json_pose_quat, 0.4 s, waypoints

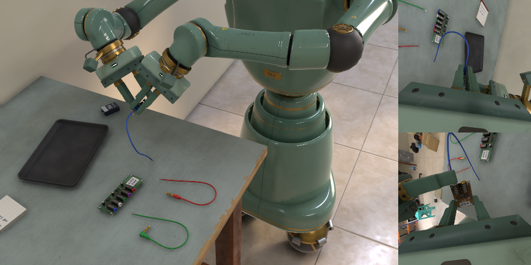R 583 -133 139, 8 63 -77, 45 -71 -54, 39. L 630 -104 167, 45 -50 -74, 6 -81 58, 7. Camera 1235 505 824, -61 -44 -66, -56 83 -5
{"right": {"position": [0.583, -0.133, 0.139], "rotation": [0.319, -0.918, -0.204, -0.115], "gripper": 0.039}, "left": {"position": [0.630, -0.104, 0.167], "rotation": [0.289, 0.928, 0.097, 0.212], "gripper": 0.007}}

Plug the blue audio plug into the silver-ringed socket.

{"right": {"rotation": [0.319, -0.918, -0.205, -0.115], "gripper": 0.000}, "left": {"position": [0.631, -0.103, 0.167], "rotation": [0.287, 0.929, 0.099, 0.214], "gripper": 0.042}}
